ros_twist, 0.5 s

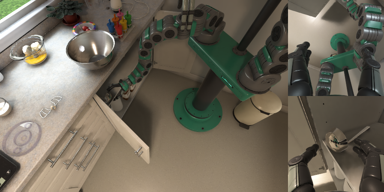R 812 -258 406, 97 15 -20, 16 -99 1, 89, tips 0 -54 146, 12 53 147, -12 53 147. L 434 -49 1047, 0 0 -100, -40 -92 0, 126, tips 0 75 145, 12 -74 147, -12 -74 147. Camera 804 401 1395, -19 -46 -87, -90 43 -4

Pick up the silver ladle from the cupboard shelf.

right_twist: {linear: {x: 0.050, y: 0.008, z: -0.015}, angular: {x: 0.01, y: 0.01, z: 0.00}}
right_gripper: {position: 0.090}
right_thumb: {thumb_x: 0.000, thumb_y: 0.000, thumb_z: 0.000}
right_index: {index_x: 0.000, index_y: 0.000, index_z: 0.000}
right_middle: {middle_x: 0.000, middle_y: 0.000, middle_z: 0.000}
left_twist: {linear: {x: 0.000, y: 0.000, z: 0.000}, angular: {x: 0.00, y: 0.00, z: 0.00}}
left_gripper: {position: 0.126}
left_thumb: {thumb_x: 0.000, thumb_y: 0.000, thumb_z: 0.000}
left_index: {index_x: 0.000, index_y: 0.000, index_z: 0.000}
left_middle: {middle_x: 0.000, middle_y: 0.000, middle_z: 0.000}
